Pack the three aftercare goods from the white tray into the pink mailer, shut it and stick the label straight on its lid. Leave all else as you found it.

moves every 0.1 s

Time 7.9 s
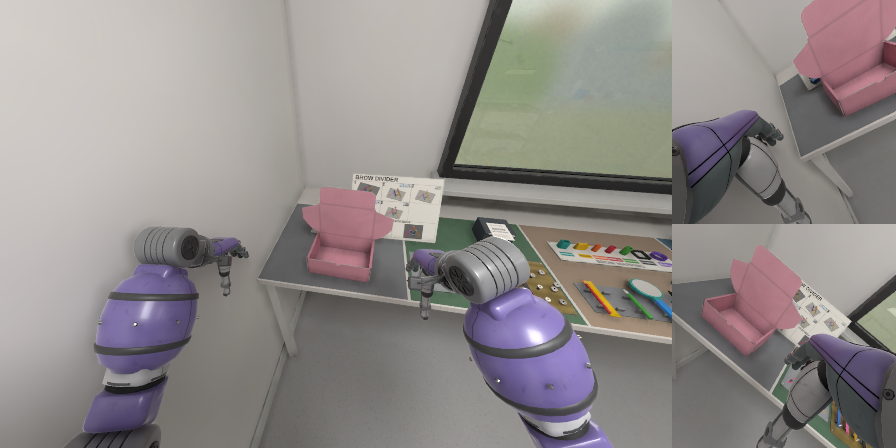C540 R545607324500600500503500600096t515488623i521606624m504606625r487607622e576603248 L436617343500600500497500400096t515512623i521394624m504394625r487393622e430604254

hold
B501499495
B504496481
B508492464
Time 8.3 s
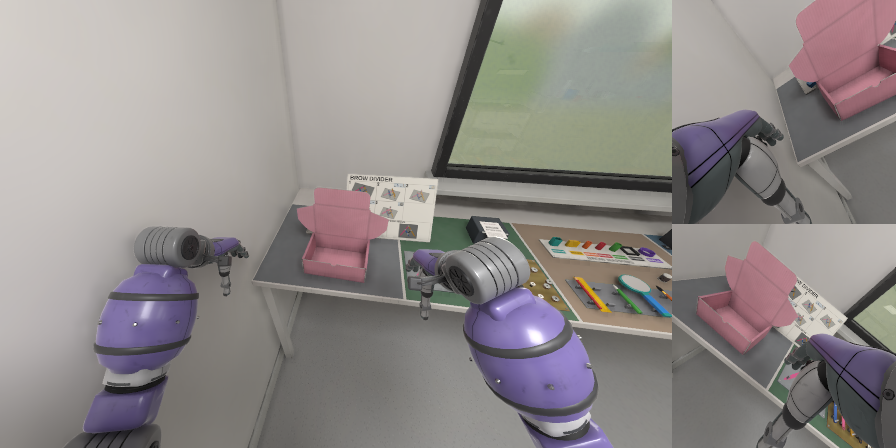C540 R545607324500600500503500600096t515488623i521606624m504606625r487607622e576603249 L436617343500600500497500400096t515512623i521394624m504394625r487393622e429604253

B512488448
B514485438
B515484435
B514485436
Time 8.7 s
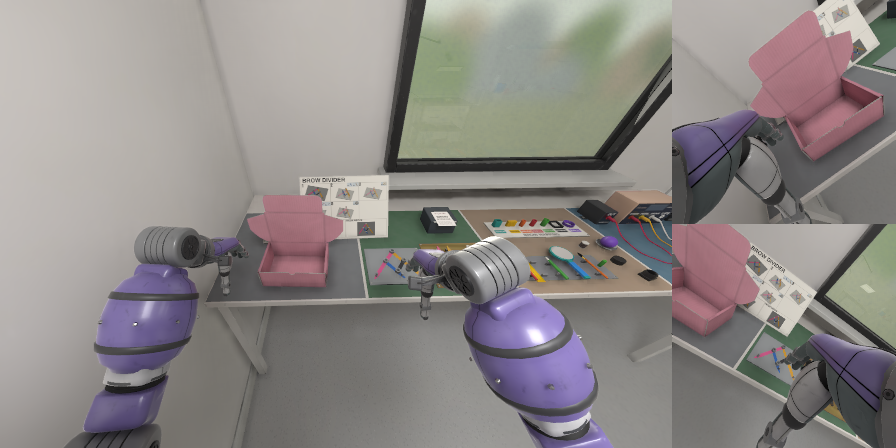C540 R545607323500600500503500600096t515488623i521606624m504606625r487607622e577603248 L436617343500600500497500400096t515512623i521394624m504394625r487393622e430604254

B512488445
B509491459
B505495476
hold
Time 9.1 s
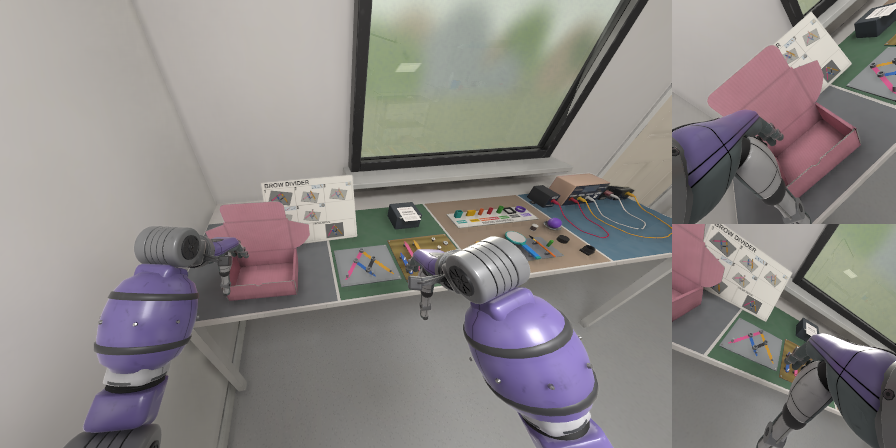C540 R545607323500600500503500600096t515488623i521606624m504606625r487607622e576603247 L436617343500600500497500400096t515512623i521394624m504394625r487393622e429604254

hold
hold
hold
hold
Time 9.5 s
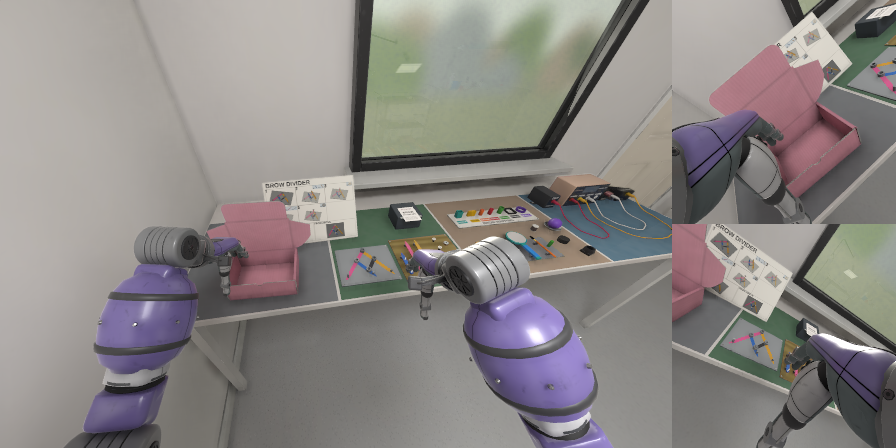C540 R545607323500600500503500600096t515488623i521606624m504606625r487607622e576603248 L436617343500600500497500400096t515512623i521394624m504394625r487393622e430604254

hold
hold
L493503504500499499500t500498501i500502501m500502500r500502500
L486508509500497497500t500495501i500503501r500506500
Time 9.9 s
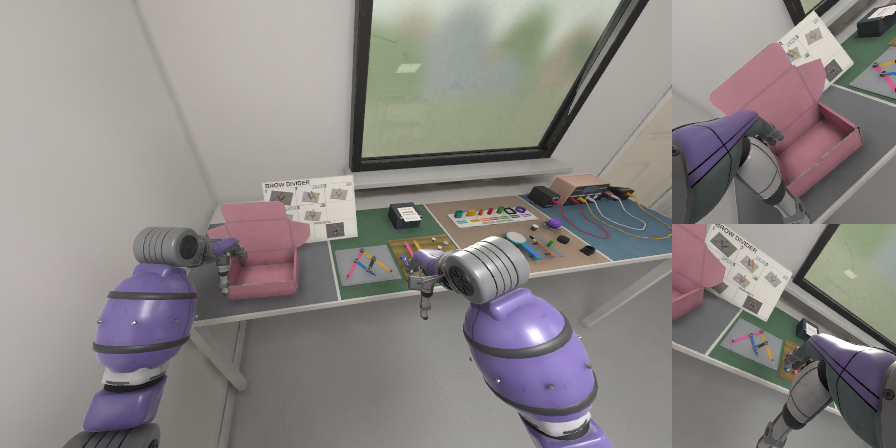C540 R545607324500600500503500600096t515488623i521606624m504606625r487607622e576603248 L434618344501600500498500400096t515511623i521395625m504395625r487394622e429604254

L475514516501495495500t500482504i500510503m500506501
L466519521502494494500t500498501i500503501m500504500
L461522525502492493500t500496500i500506500m500509500r500506500
L459524526503491494500t500497499i500507499m500511500
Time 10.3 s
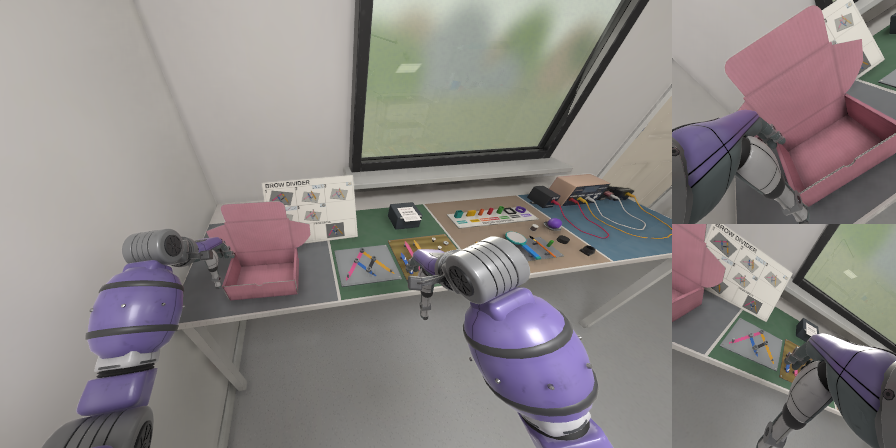C540 R545607324500600500503500600096t515488623i521606624m504606625r487607622e577603248 L420626353511599502508501400086t515504625i521403626m504402625r488402622e427601257

L460524525503492495500t500493499i500508499m500505500r500505500
L464522523503493496500i500502499m500505500r500505500
L473517517503495497500t500499500i500503500m500503499r500505500
L481511511502497498500t501480500i500514500m500510499
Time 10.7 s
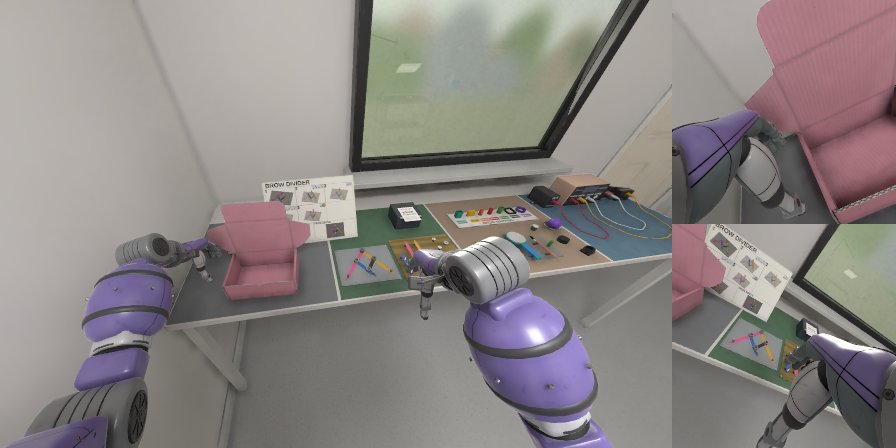C540 R545607323500600500503500600096t515488623i521606624m504606625r487607622e577603248 L407634361516599507516504401074t515497625i521409625m504409625r488407622e424597264

L491505505501498500500t500496500i500503500m500501500
Lt500486499i500506500m500502500
L500501500t499511499i500492500m500496501
Lm500497500
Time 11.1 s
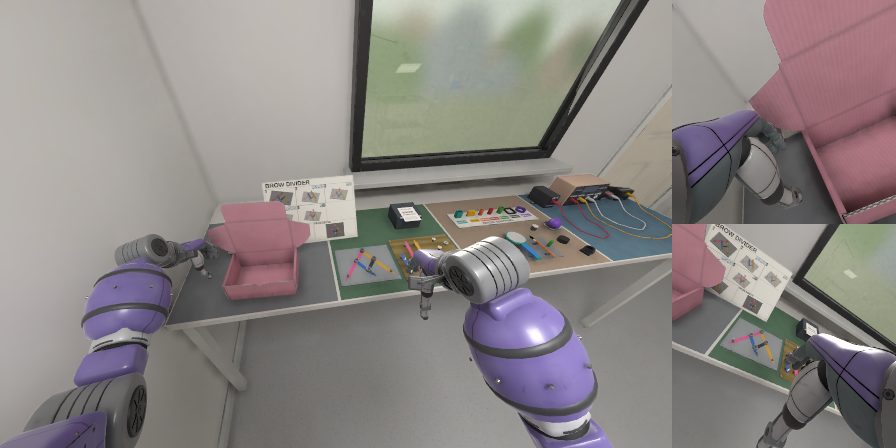C540 R545607324500600500503500600096t515488623i521606624m504606625r487607622e576603248 L405635363516598508518505402062t515489625i521413626m504411625r488409622e423596265

hold
hold
L502505499
L504510499
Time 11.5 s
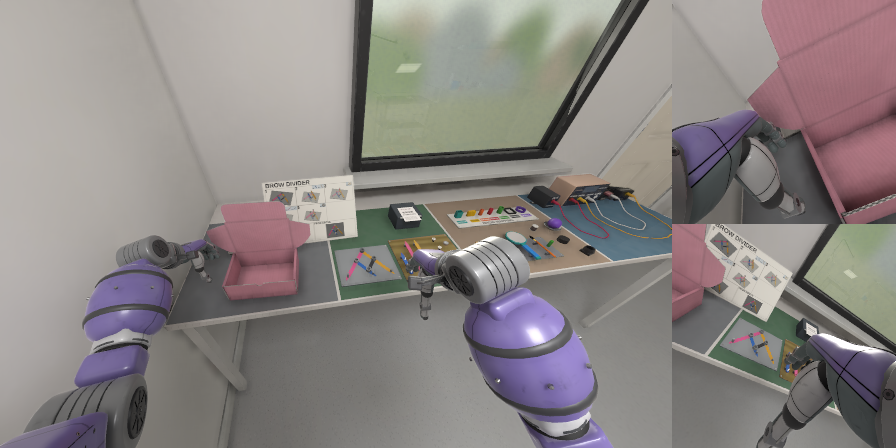C540 R545607324500600500503500600096t515488623i521606624m504606625r487607622e576603248 L405637362516598508518505402073t515497625i521410626m504409625r488409622e423596265

L507517499
L509520499
L511518500
L512515501
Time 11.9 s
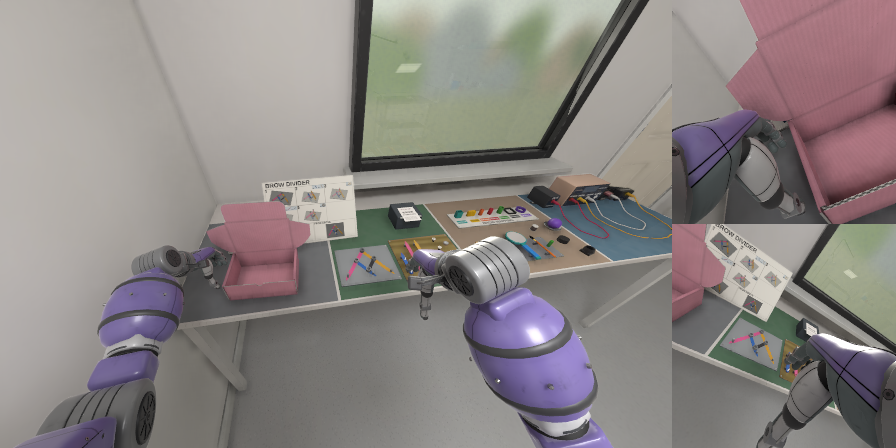C540 R545607324500600500503500600096t515488623i521606624m504606625r487607622e577603248 L409644362516598508518505402073t515497625i521410626m504409625r488409622e426598264

L513509502
L515504503
L518501506
L521501508
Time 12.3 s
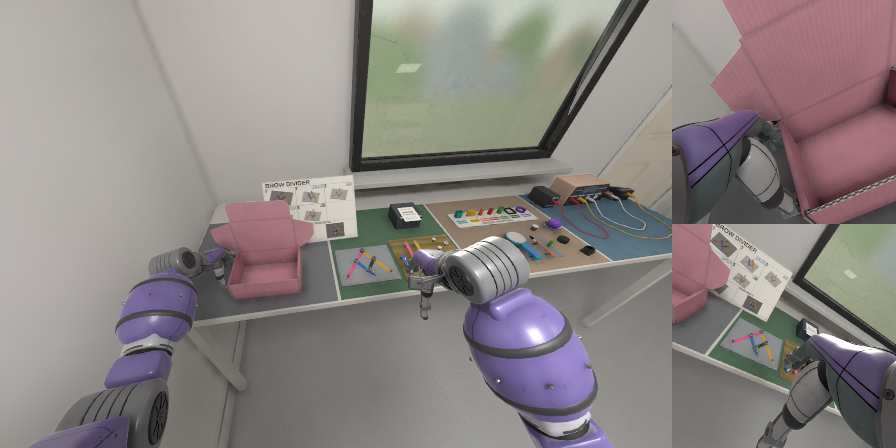C540 R545607324500600500503500600096t515488623i521606624m504606625r487607622e577603248 L415646364516598508518505402073t514497625i521410626m504409625r488409622e429599265

L524500509
L526500510
L526499511
L527500511
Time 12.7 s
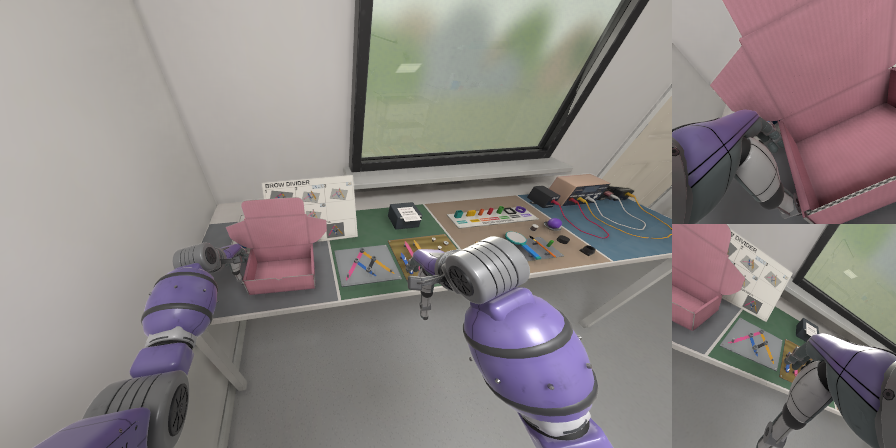C540 R545607324500600500503500600096t515488623i521606624m504606625r487607622e576603248 L427646369516598508518505402073t514497625i521410626m504409625r488409622e435599267

L527500511e508498507
L526500511e502496506
L522500509e500496506
L518498507e499496505
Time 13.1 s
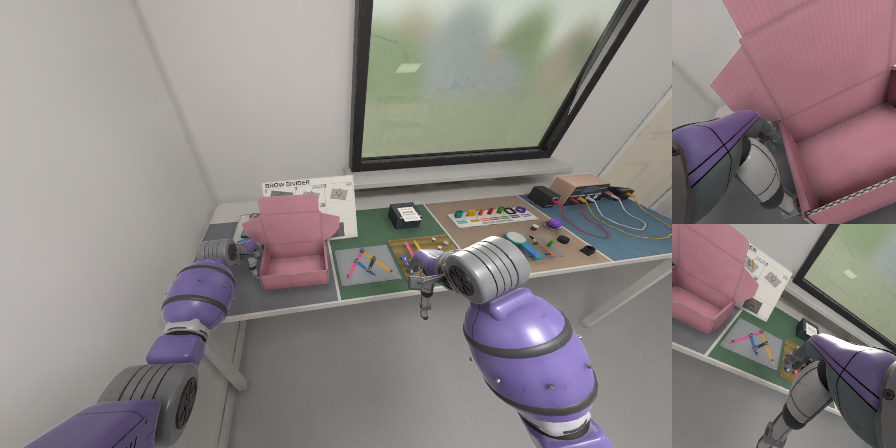C540 R545607323500600500503500600096t515488623i521606624m504606625r487607622e576603248 L437646372516598508518505402073t514497625i521410626m504409625r488409622e437597271

L507496503e495498501
L497492498500499501500e491500497
L488486488498498503500e488503490
L481479480497497506500
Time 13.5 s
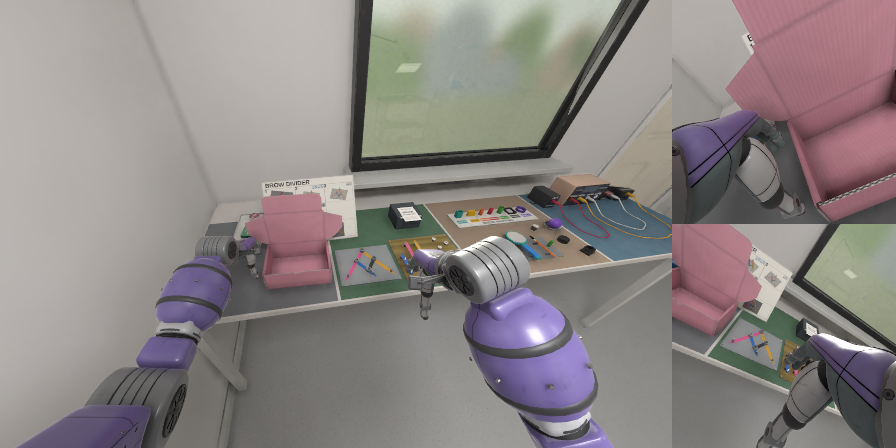C540 R545607323500600500503500600096t515488623i521606624m504606625r487607622e577603248 L435641370512599506520504402073t515497625i521410626m504409625r488409622e434597269

L478474474494498508500
L477472469492500508500
L475471467492503506500
L472472467493506503500
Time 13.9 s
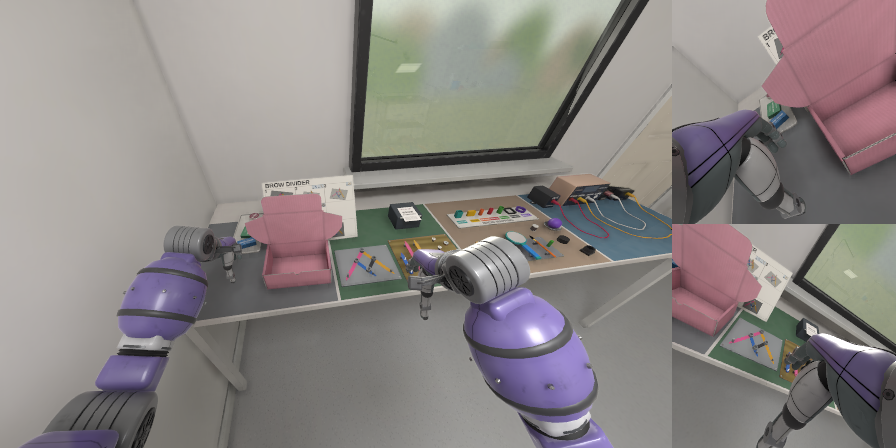C540 R545607323500600500503500600096t515488623i521606624m504606625r487607622e576603248 L426631358502600498520498402073t515497625i521410626m504409625r488409622e426599262

L470475466496507501500
L469477464501508501500
L470479464506508501500
L473482467509507500500
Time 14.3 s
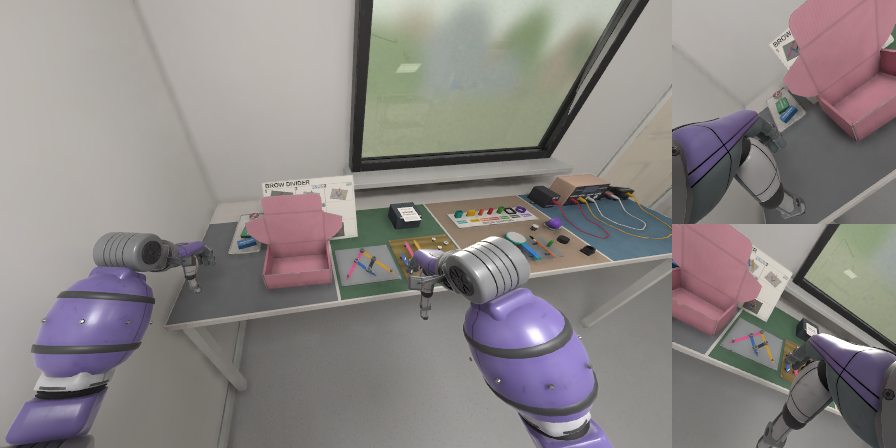C540 R545607323500600500503500600096t515488623i521606624m504606625r487607622e577603248 L412620342500600501508501400073t515497625i521410626m504409625r488409622e414598250

L478487474508505500500
L486493484506503501500
L493496492
hold
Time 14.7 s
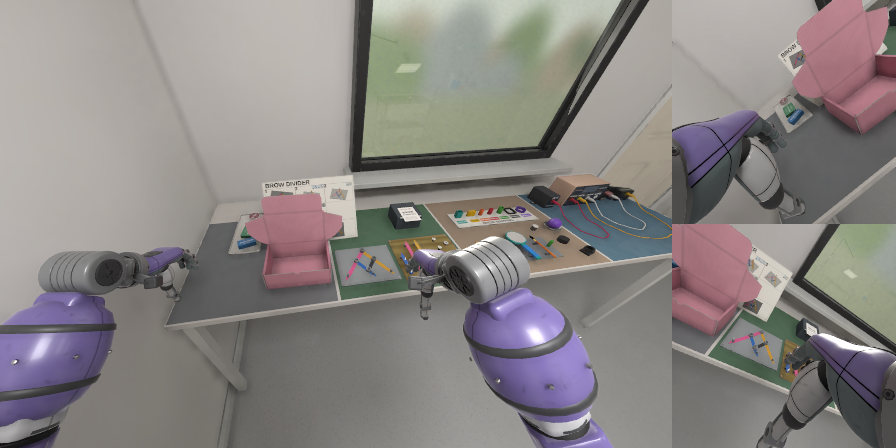C540 R545607323500600500503500600096t515488623i521606624m504606625r487607622e577603248 L407617336499600509504509400073t515497625i521410626m504409625r488409622e409598239

hold
hold
hold
hold
B506501500
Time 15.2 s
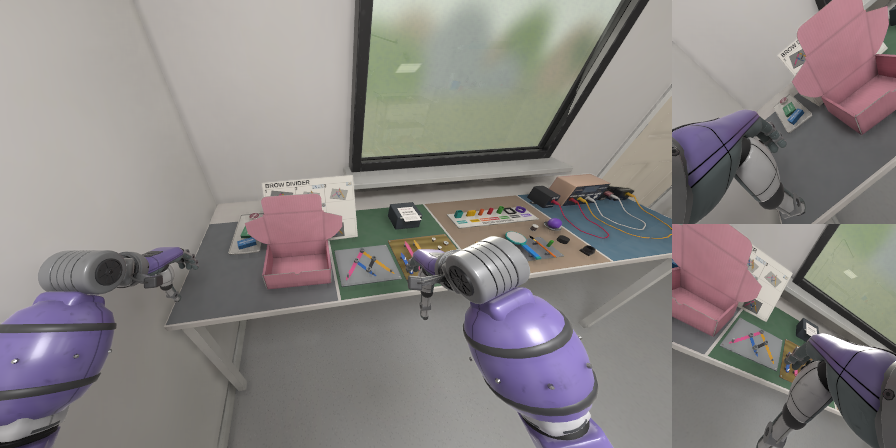C540 R545607324500600500503500600096t515488623i521606624m504606625r487607622e576603248 L407617336499600509504509400073t515497625i521410626m504409625r488409622e409598239

B516502499
B527502498
B538503498
B548504497
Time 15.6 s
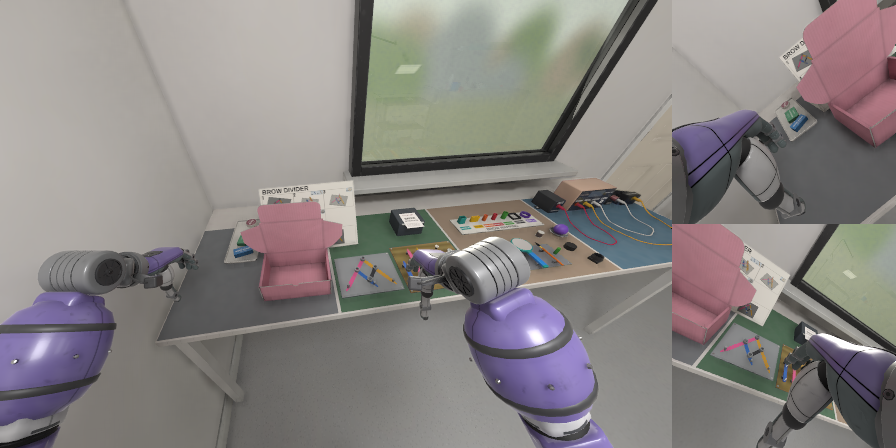C540 R545607324500600500503500600096t515488623i521606624m504606625r487607622e576603246 L407616336499600509504509400073t515497625i521410626m504409625r488409622e409598237

B554505497
B561506496
B565506496
B567506496
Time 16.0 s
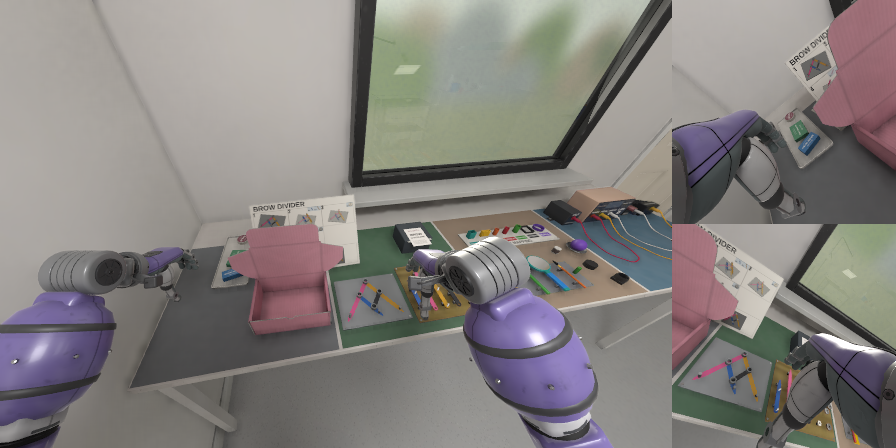C540 R545607324500600500503500600096t515488623i521606624m504606625r487607622e577603248 L407616336499600509504509400073t515497625i521410626m504409625r488409622e409598239

B566506496
B563506496
B559505497
B552505497
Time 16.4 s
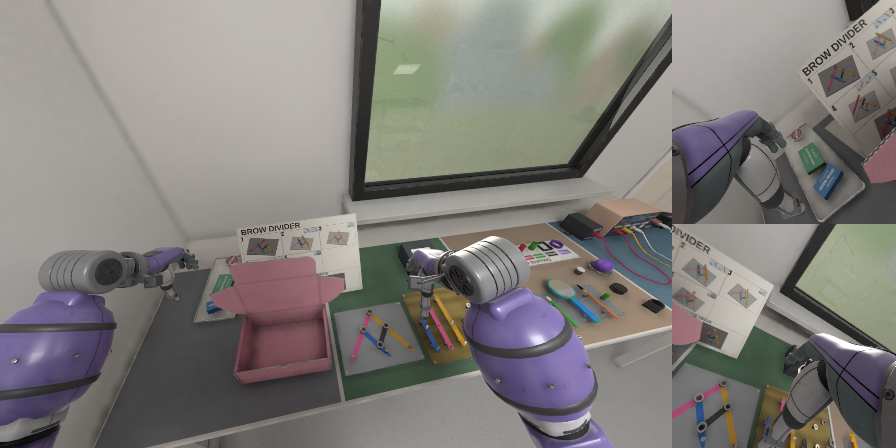C540 R545607323500600500503500600096t515488623i521606624m504606625r487607622e577603245 L407617336499600508504508400073t515497625i521410626m504409625r488409622e409598235

B545504497
B536503498
B526502499
L500499498 B515502499
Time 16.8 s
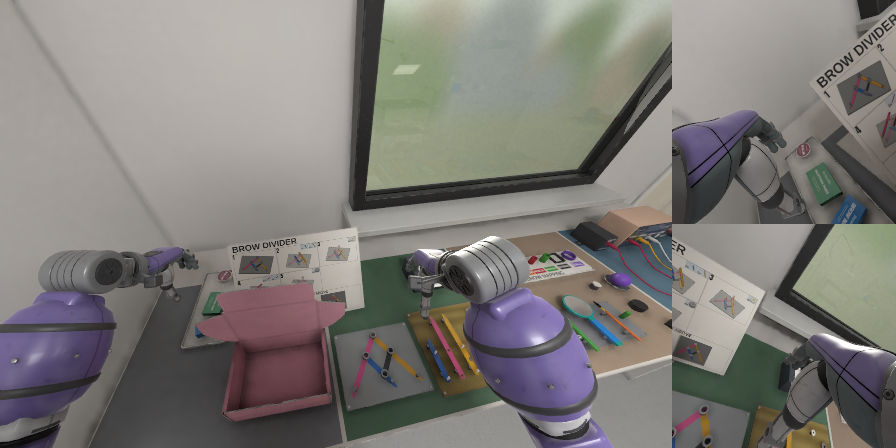C540 R545607323500600500503500600096t515488623i521606624m504606625r487607622e577603247 L407617335499600508504508400073t515497625i521410626m504409625r488409622e409598238

hold
hold
hold
hold
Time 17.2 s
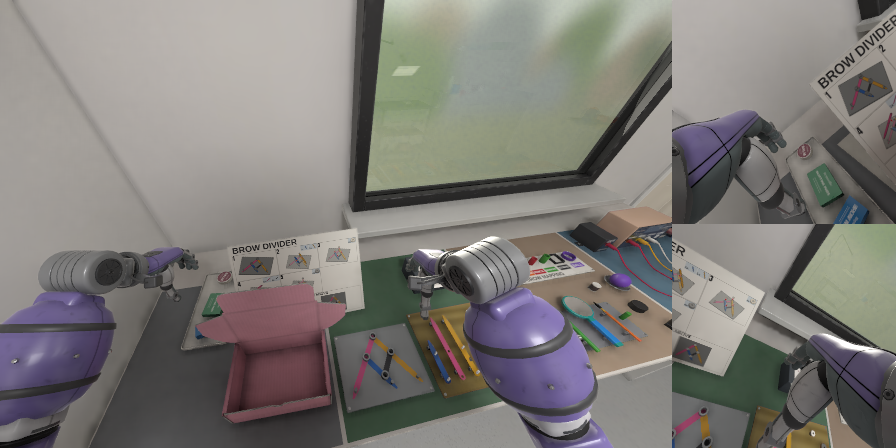C540 R545607324500600500503500600096t515488623i521606624m504606625r487607622e576603248 L407617336499600509504509400073t515497625i521410626m504409625r488409622e409598239

hold
hold
hold
L501506502498500500500t500502500i500498500m500499500r500498500
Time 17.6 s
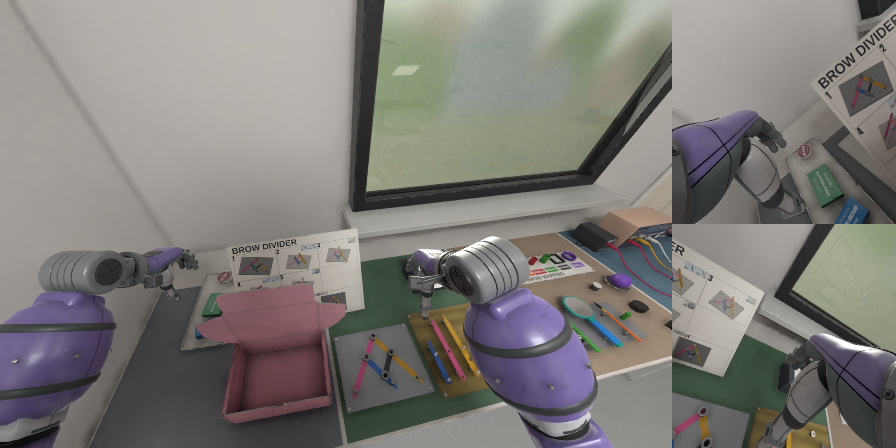C540 R545607324500600500503500600096t515488623i521606624m504606625r487607622e576603248 L407617336499600508504508400073t515497625i521410626m504409625r488409622e409598239

L501515506496499500500t500504500i500496500m500497500r500496500
L501527511495499500500t501505500i500495500m500495500r500495500
L502537513495499500500
L501542513
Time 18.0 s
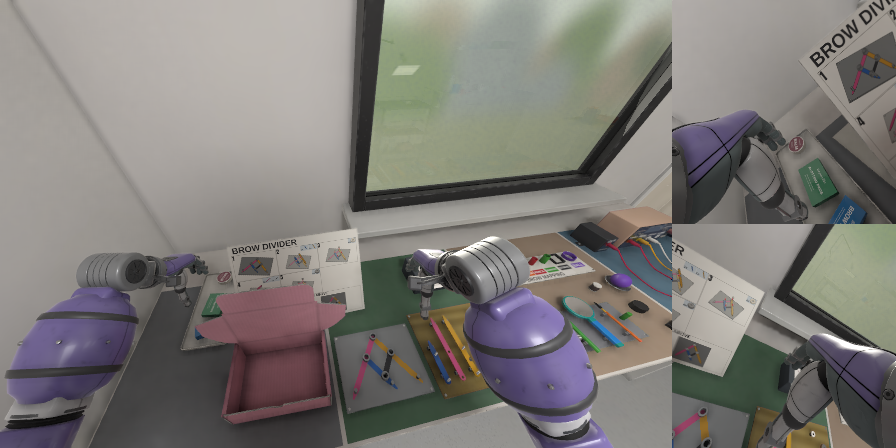C540 R545607323500600500503500600096t515488623i521606624m504606625r487607622e576603248 L407630340500600501505501400083t515502625i521405626m504404625r488404622e411599243

L501541512498500500500
L501530508
L500518504
L500508502
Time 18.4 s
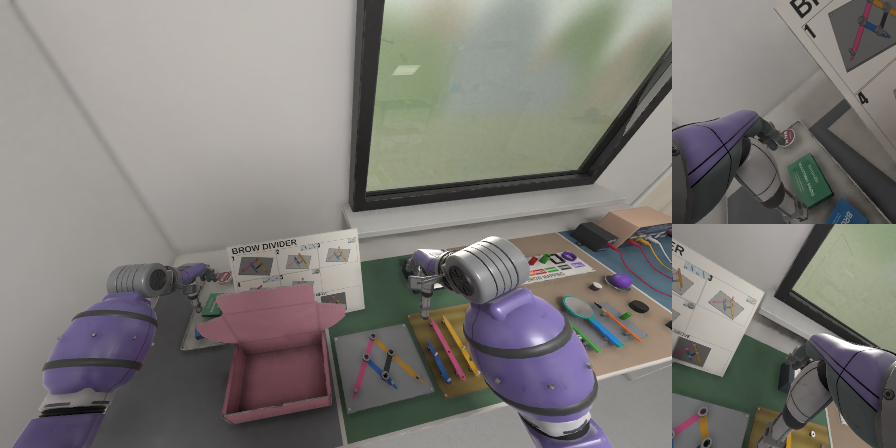C540 R545607323500600500503500600096t515488623i521606624m504606625r487607622e576603248 L407641343500600500505500400083t515502625i521404626m504404625r488404622e415600245

hold
hold
hold
L500505499
L500512500
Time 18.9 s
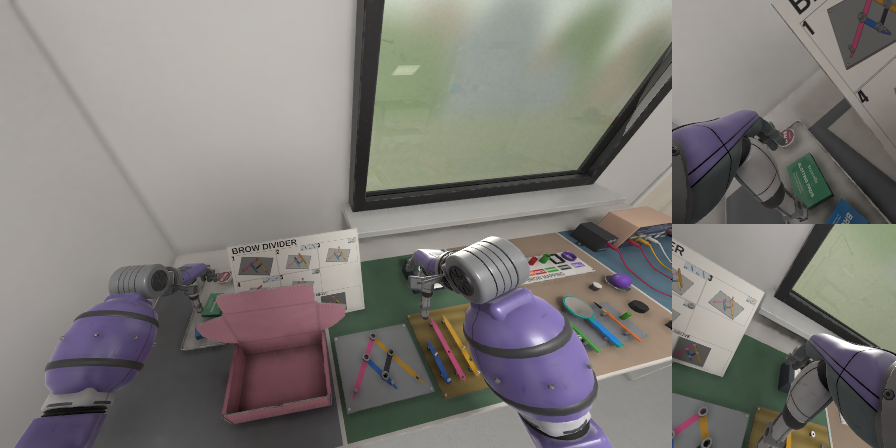C540 R545607324500600500503500600096t515488623i521606624m504606625r487607622e576603248 L407641343499600500505500400083t515502625i521404626m504404625r488404622e415600245

L500519500500501500500
L499523500
L499523500
L500519500
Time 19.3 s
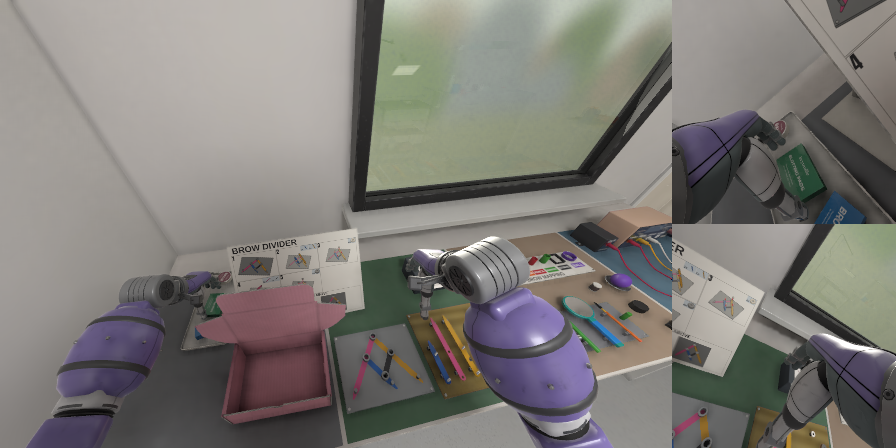C540 R545607323500600500503500600096t515488623i521606624m504606625r487607622e577603248 L407651343500600500504500400083t515502625i521404626m504404625r488404622e417601246

L501513500
L501508500
L500503500
hold
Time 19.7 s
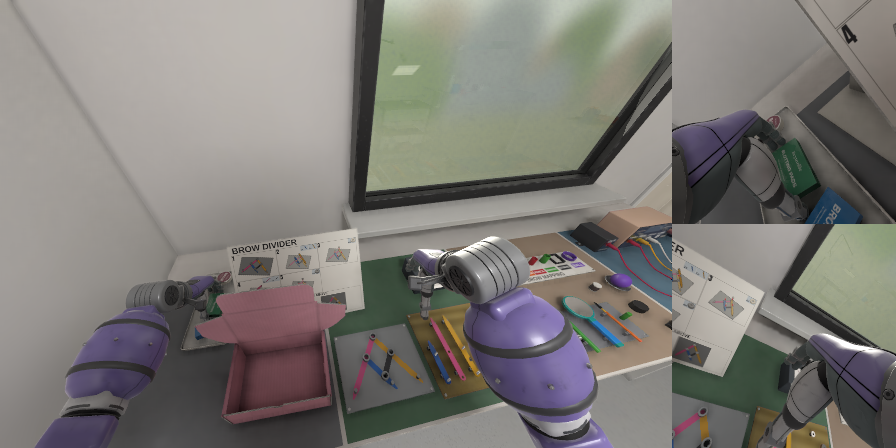C540 R545607323500600500503500600096t515488623i521606624m504606625r487607622e576603248 L407655343500600500504500400083t515502625i521404626m504404625r488404622e418602246

Lt500498500i500501500m500503500r500503500
Lt500493500i500507500m500509500r500508500
Lt500489500i500511500m500511500r500511500
Lm500505500r500505500
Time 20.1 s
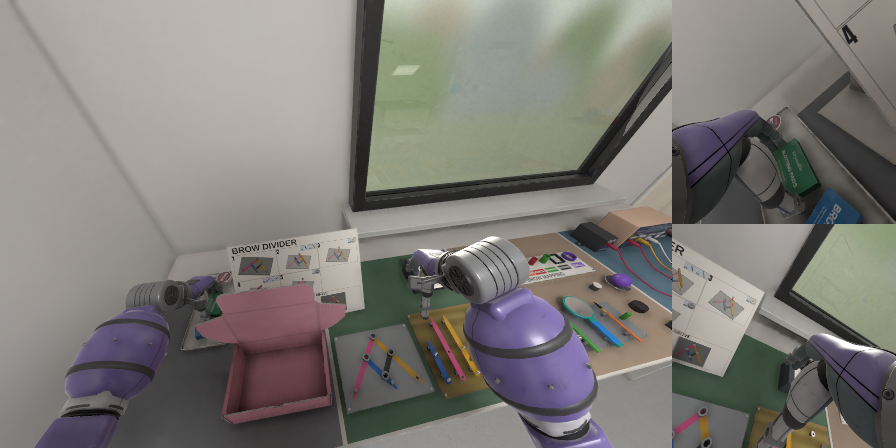C540 R545607323500600500503500600096t515488623i521606624m504606625r487607622e576603248 L407655343500600500504500400069t516496625i521412626m504412625r488413622e418602246

Lt500502500i500503500m500501500r500504500
Lt500497500i500499500m500501500r500503500
Lt500492500i500501500m500503500
Lt500487500i500504500
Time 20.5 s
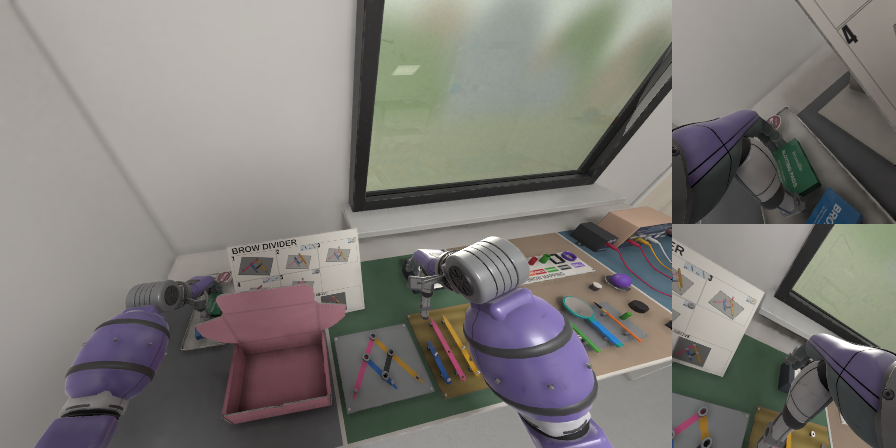C540 R545607323500600500503500600096t515488623i521606624m504606625r487607622e576603248 L407655343499600500504500400068t516495625i521412626m504412625r488416622e418602246

Lt500489500m500504500
Lt500489500i500507500m500506500r500502500
Lr500503500
Lt500489500m500506499
Lr500501500
L500499500
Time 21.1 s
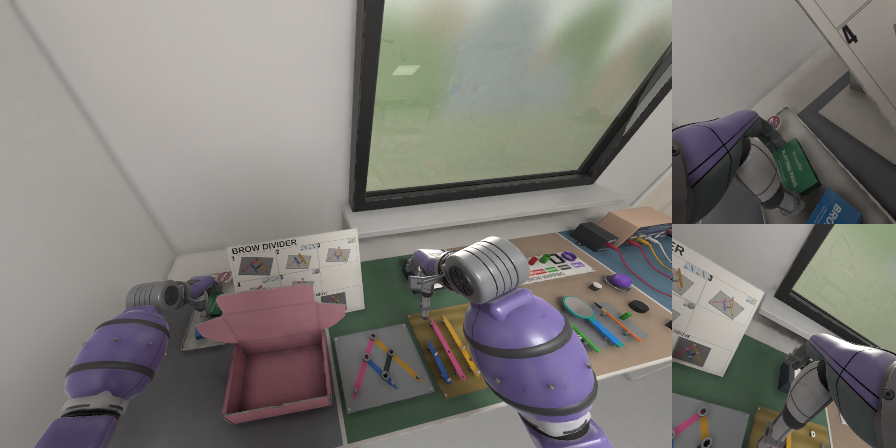C540 R545607323500600500503500600096t515488623i521606624m504606625r487607622e576603248 L407655343499600500504500400067t516494625i521413626m504413625r487418622e418602246

L500494499
L500488497499500499500
L500478491497500499500
L501469484496501498500
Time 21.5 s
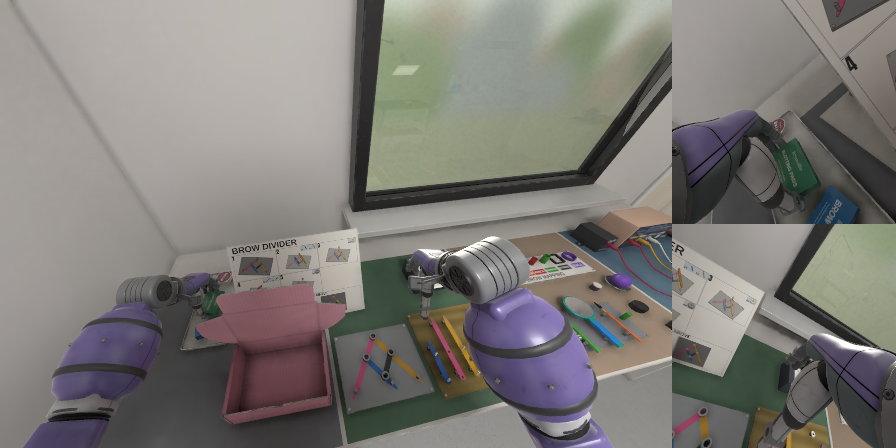C540 R545607323500600500503500600096t515488623i521606624m504606625r487607622e576603248 L407649341500600498504498400067t516494625i521413626m504413625r487417622e416601244

L501468472495501497500
L502469463493501497500e488497477
L503474455493501497500
L505479451493502496500
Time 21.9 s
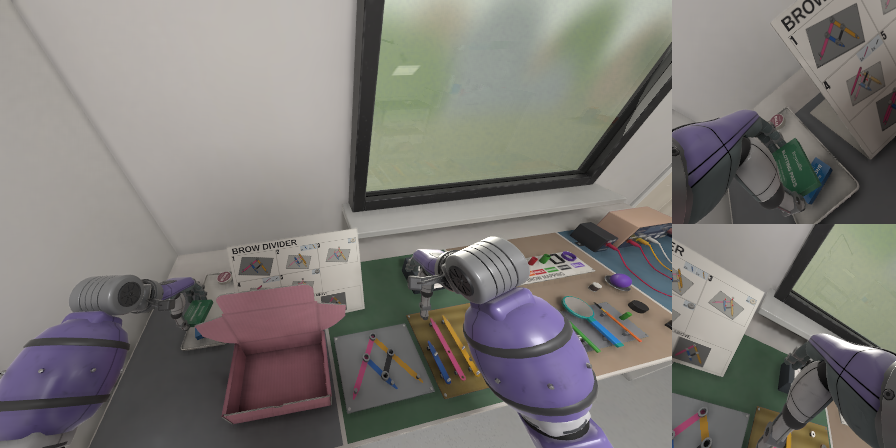C540 R545607324500600500503500600096t515488623i521606624m504606625r487607622e576603248 L409636324505599489502489401067t516494625i521413626m504413625r487417622e411600234

L506483448494504496500
L507486448496505495500
L510490448499507494500
L513493450502509494500e508497450
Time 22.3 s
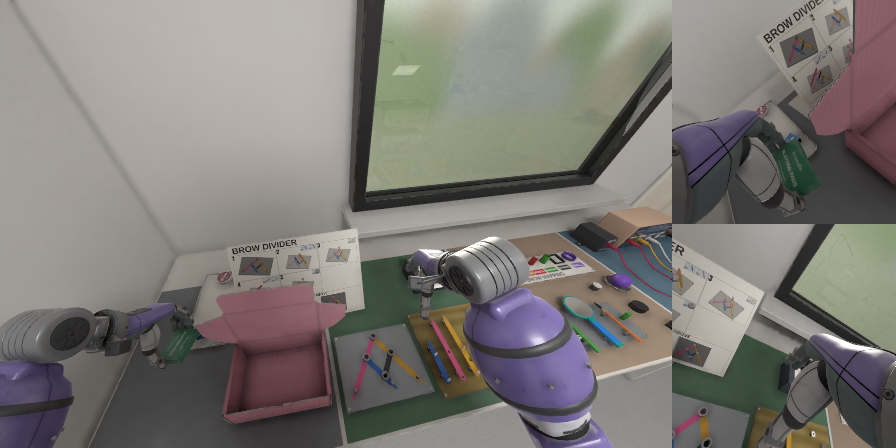C540 R545607324500600500503500600096t515488623i521606624m504606625r487607622e577603248 L412630304510598485494486401067t516494625i521413626m504413625r487417622e408598216

L516497457506511494500
L518500462508513494500
L518502471510513495500
L518503479511514495500
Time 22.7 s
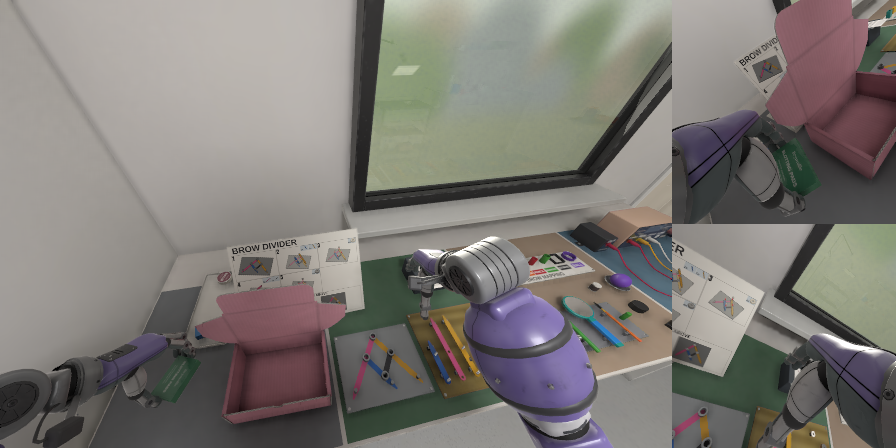C540 R545607324500600500503500600096t515488623i521606624m504606625r487607622e577603248 L421630287516599497474501404067t516494625i521413626m504413625r487417622e414596197

L520504486510515496500
L520504491509515497500
L522504494509516498500
L522503497508517499500
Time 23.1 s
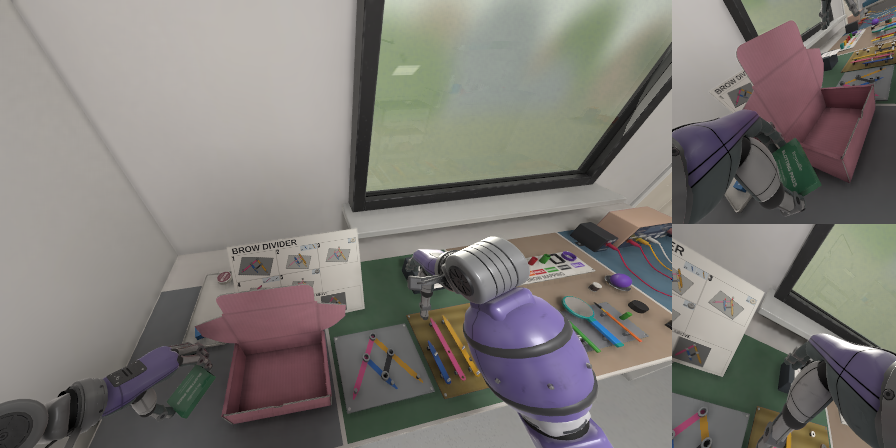C540 R545607324500600500503500600096t515488623i521606624m504606625r487607622e576603248 L430631284520598506452515414067t516494625i521413626m504413625r487417622e418594190

L524502499506518500500e498502504
L524501502505518501500
L525500503504518502500
L525499504502518503500
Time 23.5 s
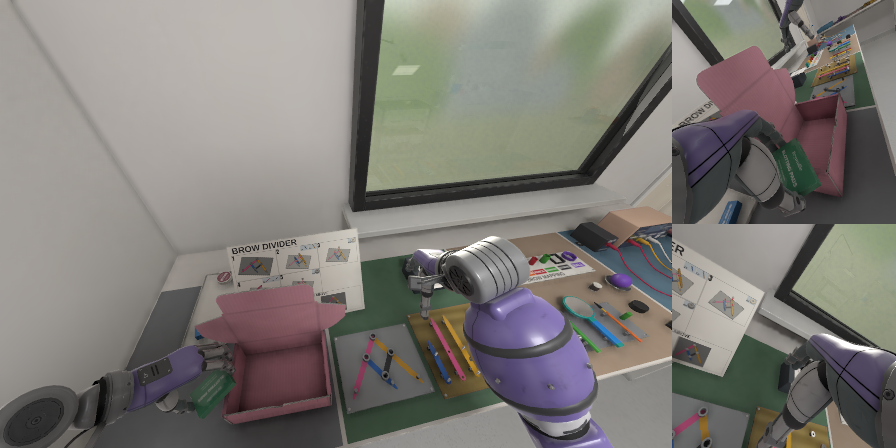C540 R545607323500600500503500600096t515488623i521606624m504606625r487607622e576603248 L440631285519598508430519431067t516494625i521413626m504413625r487417622e415594193

L526498505502518504500
L526497506501518505500
L525497506500518506500
L524498507500517506500
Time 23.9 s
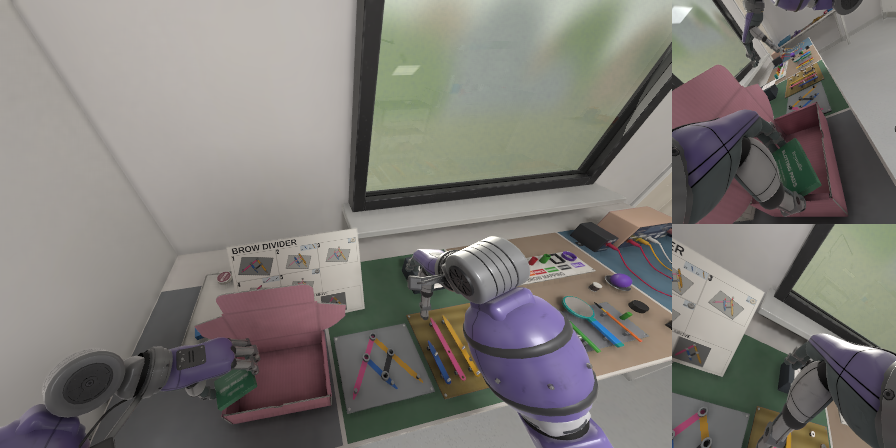C540 R545607323500600500503500600096t515488623i521606624m504606625r487607622e576603248 L451630287513599504413513452067t516494625i521413626m504413625r487417622e409595204

L524498507500517506500e494506533
L523499507499517506500e497507536
L521500506499516506500
L518502505499515506500
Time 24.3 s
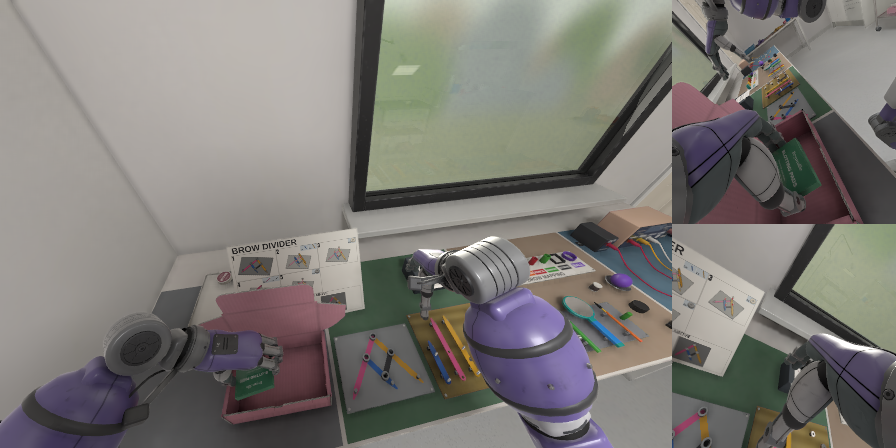C540 R545607323500600500503500600096t515488623i521606624m504606625r487607622e576603248 L461630290504600501403504475067t516494625i521413626m504413625r487417622e407598218

L512503504499512505500
L507503502499507503500
L503501501500503501500
L501500500500501500500
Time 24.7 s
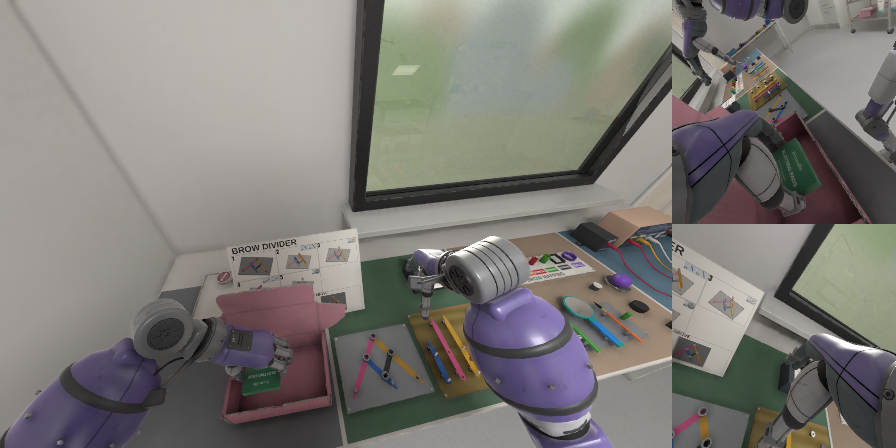C540 R545607323500600500503500600096t515488623i521606624m504606625r487607622e576603248 L463631291500600500401500485067t516494625i521413626m504413625r487417622e408598226

L500500500
hold
L500501500
L500506500
L500513500
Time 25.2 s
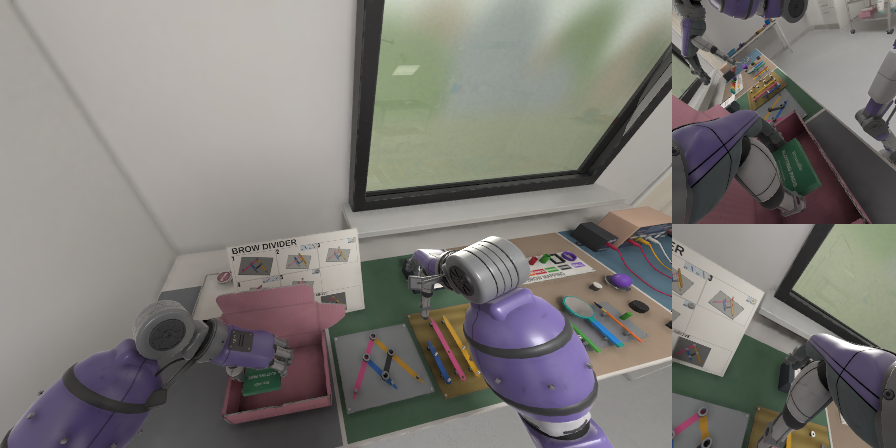C540 R545607323500600500503500600096t515488623i521606624m504606625r487607622e576603248 L463633291500600500401500485067t516494625i521413626m504413625r487417622e408599226

L500524500
L500532500
L500535500
L500534500e510506494
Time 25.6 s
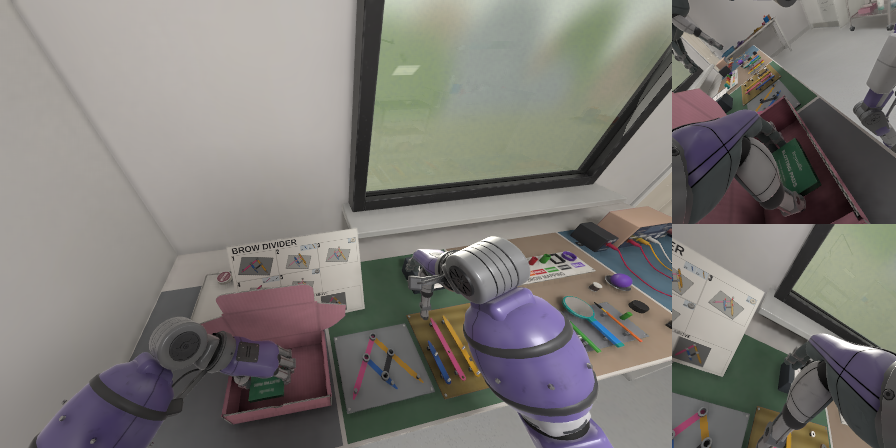C540 R545607323500600500503500600096t515488623i521606624m504606625r487607622e576603248 L463645291500600500401500485067t516494625i521413626m504413625r487417622e410600223

L500528500e510505496
L501520500
L500512500
L500506499t499491500i499505500m500504500r501500500
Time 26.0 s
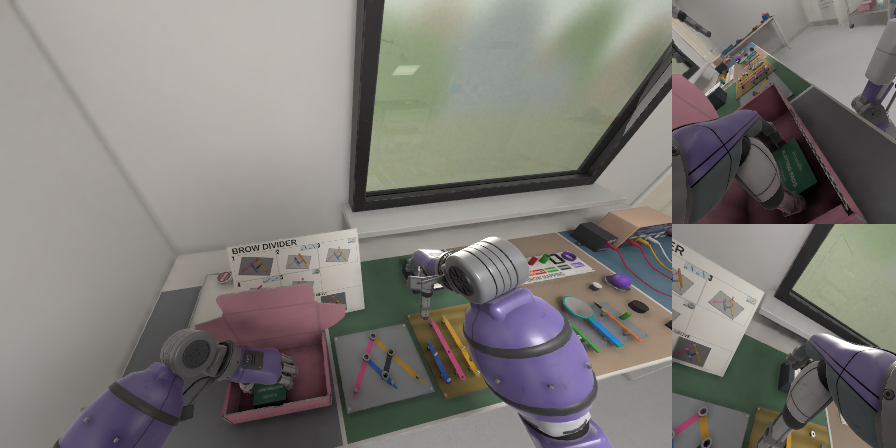C540 R545607324500600500503500600096t515488623i521606624m504606625r487607622e576603248 L463654291500600500401500485067t516494625i521413626m504413625r487417622e413602222

L500502500t500497500i500502500m500501500r501500500
Lt500501500i500499500m500499500r500499500
Lt500501500i500498500m500499500r500498500
Lt500502500i500498500m500498500r499497500
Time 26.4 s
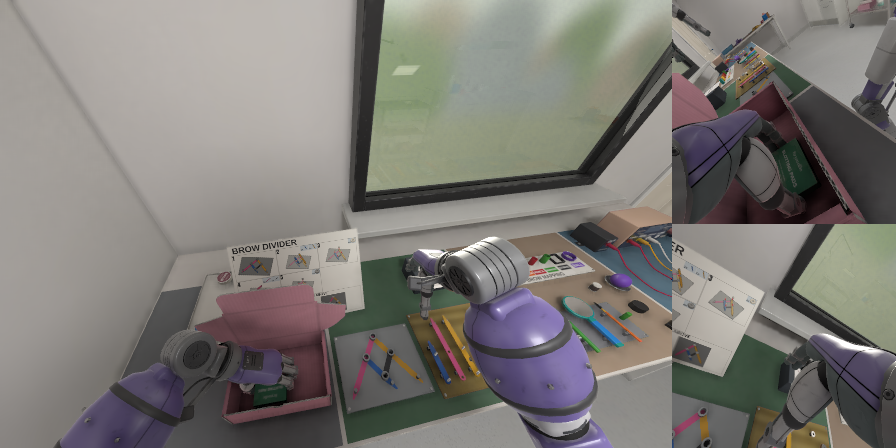C540 R545607324500600500503500600096t515488623i521606624m504606625r487607622e576603248 L463655291500600500401500485071t515496624i521411626m504411625r488416622e413602222

Lt500502500i500498500m500498500r500497500
Lt500504500i500496500m500495500r500494500
Li500496500r500491500
Lr500492500
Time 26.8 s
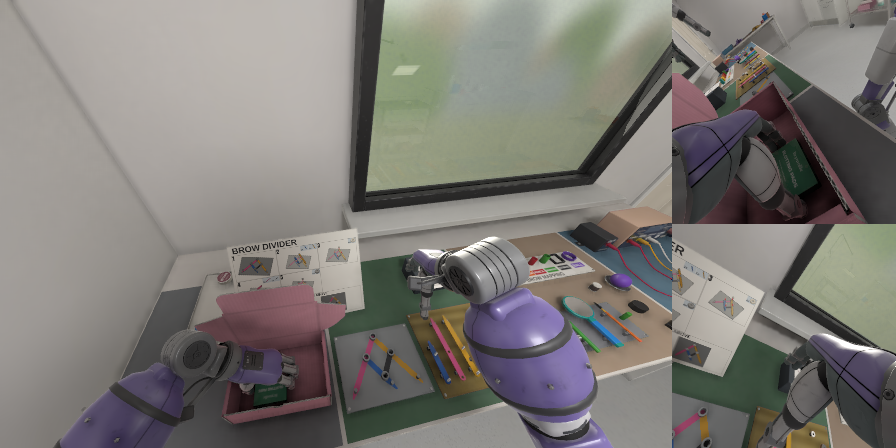C540 R545607324500600500503500600096t515488623i521606624m504606625r487607622e576603248 L463655291500600500401500485079t515500625i521407626m504407625r487408622e413602222

hold
hold
hold
L500492500
L500483500
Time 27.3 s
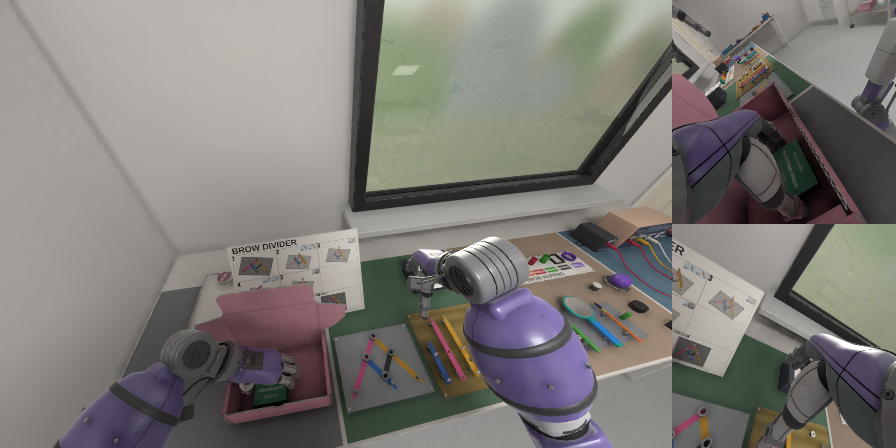C540 R545607324500600500503500600096t515488623i521606624m504606625r487607622e576603248 L463654291500600500401500485080t515501624i521407626m504406625r487406622e413602222

L501470500
L503460501499501499500
L507452503497501498500e495498516
L511451503496501497500e499500522
